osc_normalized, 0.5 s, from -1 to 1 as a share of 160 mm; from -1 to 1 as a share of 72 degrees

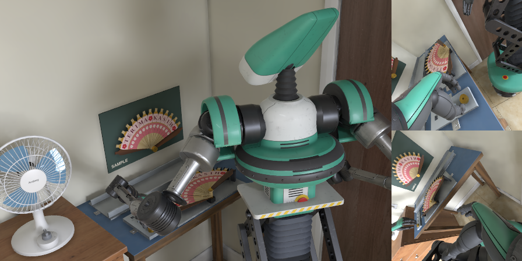R 180 -84 108, -17 96 -23, 85 2 -53, 96, tips 15 -12 123, 21 106 124, 4 106 125, -13 107 122, -28 104 102. L 211 435 47, -1 0 -100, -53 85 0, 34, tips 15 -22 125, 24 -71 125, 7 -72 125, -10 -40 67, -21 -39 60. Base. Camera -1118 473 1015, 89 -16 -42, -20 -98 -6

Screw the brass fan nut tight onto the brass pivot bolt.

[0.000, 0.000, 0.000, 0.000, 0.000, 0.000, -1.00, 0.000, 0.000, 0.000, 0.000, 0.000, 0.000, 0.000, 0.000, 0.000, 0.000, 0.000, 0.000, 0.000, 0.000, 0.000, 0.003, -0.007, -0.116, 0.000, 0.000, 0.000, 0.29, 0.000, 0.000, 0.000, 0.000, 0.000, 0.000, 0.000, 0.000, 0.000, 0.000, 0.000, 0.000, 0.000, 0.000, 0.000, 0.000, 0.000, 0.000]
